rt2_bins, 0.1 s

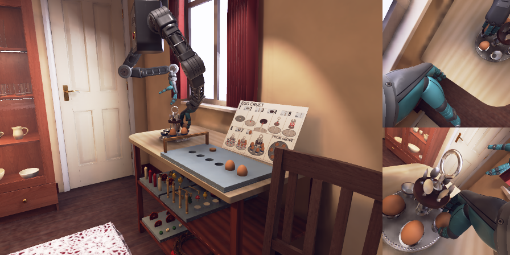R 212 -51 82, -1 0 -100, -42 91 0, 36, tips 15 21 124, 24 72 126, 6 71 125, -10 41 59. L 143 242 243, -70 11 -71, -71 5 70, 96, tips 15 12 123, 21 -106 124, 4 -106 125, -13 -107 122. Base. Camera -224 -1690 436, 27 94 -21, 96 -28 -1

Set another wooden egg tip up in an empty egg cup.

0 129 128 127 128 128 128 200 128 128 128 128 128 128 128 128 128 128 128 128 128 128 128 128 128 128 0 128 128 128 128 128 128 128 128 128 128 128 128 128 128 128
